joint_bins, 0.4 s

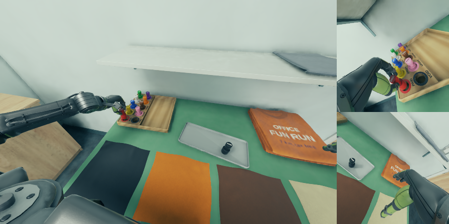R joints 30 126 -19 133 103 -47 34, 342 -358 224, 0 0 -100, 100 0 0, 96, tips 15 -12 123, 21 106 124, 4 106 125, -13 107 122, -28 104 102. L joints 64 91 -71 119 46 -47 57, 470 424 97, 25 3 -97, -95 -17 -25, 20, tips 16 -27 124, 24 -61 126, 6 -63 125, -10 -43 56, -22 -42 51. Torso joints 336. Base. Head 18 42. Camera 99 26 512, 71 23 -67, 31 -95 0

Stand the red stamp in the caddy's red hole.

128 128 128 128 128 128 128 255 128 128 128 128 128 128 128 128 128 128 128 128 128 128 128 128 127 128 128 127 127 129 13 128 128 128 128 128 128 128 128 128 128 128 128 128 128 128 128 128 128 128 128 128
